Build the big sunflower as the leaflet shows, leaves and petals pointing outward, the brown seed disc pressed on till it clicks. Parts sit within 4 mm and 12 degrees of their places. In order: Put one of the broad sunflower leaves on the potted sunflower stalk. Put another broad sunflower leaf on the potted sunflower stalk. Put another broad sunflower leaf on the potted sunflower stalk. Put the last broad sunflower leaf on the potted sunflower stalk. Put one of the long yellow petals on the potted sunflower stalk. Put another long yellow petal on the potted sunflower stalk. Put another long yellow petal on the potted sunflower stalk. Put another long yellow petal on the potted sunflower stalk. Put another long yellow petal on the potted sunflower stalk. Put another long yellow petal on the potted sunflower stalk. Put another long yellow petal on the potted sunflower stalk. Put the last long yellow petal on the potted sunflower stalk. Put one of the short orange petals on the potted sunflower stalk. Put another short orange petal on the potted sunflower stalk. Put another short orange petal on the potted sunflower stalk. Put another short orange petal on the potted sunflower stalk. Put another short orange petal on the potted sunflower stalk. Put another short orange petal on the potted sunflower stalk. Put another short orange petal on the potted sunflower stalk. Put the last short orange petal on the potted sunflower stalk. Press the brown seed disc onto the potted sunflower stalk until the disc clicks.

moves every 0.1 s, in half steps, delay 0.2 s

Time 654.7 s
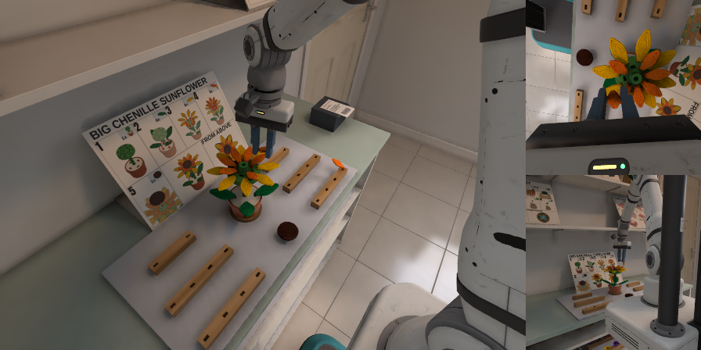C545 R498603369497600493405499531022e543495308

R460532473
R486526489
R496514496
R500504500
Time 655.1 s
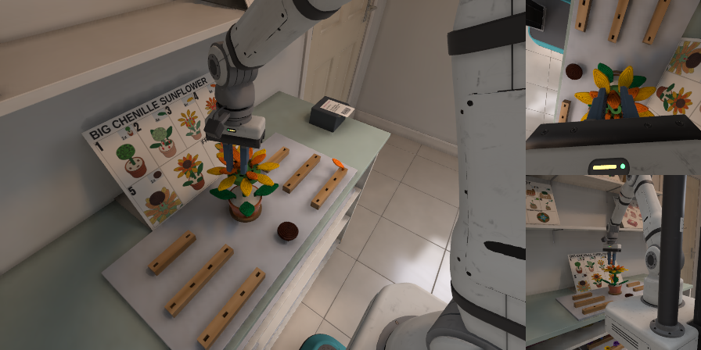C545 R486609360497600492403499523022e536496307

hold
hold
hold
R500500500501500499500
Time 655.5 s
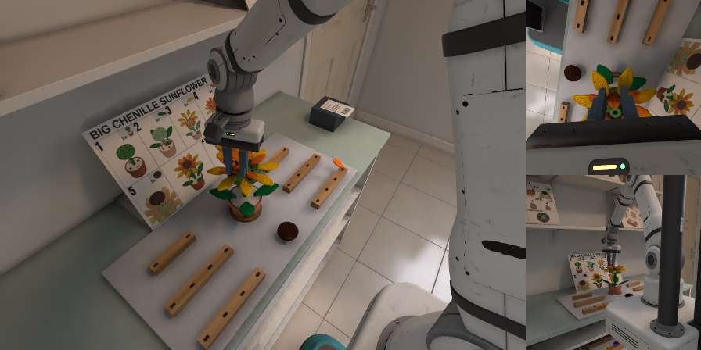C545 R486610360497600492403499524022e535497308

R501504499504498498500
R500508497504496498500
R501510496
R501510499501498499500
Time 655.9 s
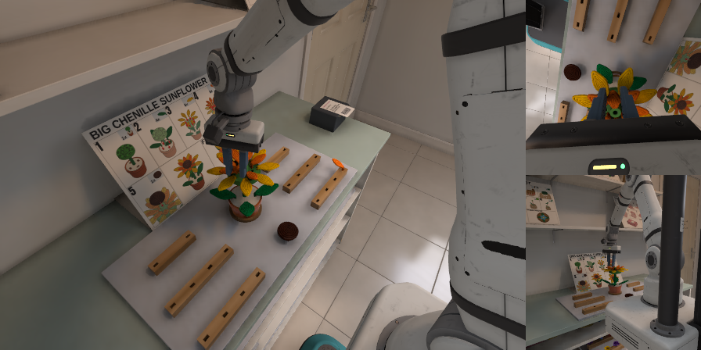C545 R486610360498600493403499523022e535497307

R501510501
R499508501
R500506500
R501504499
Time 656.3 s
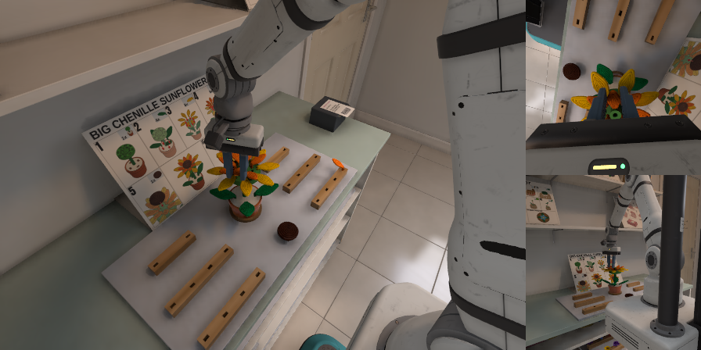C545 R486612360499600494402500522022e534497308

R501508499
R501510499
R500512500
R500508500
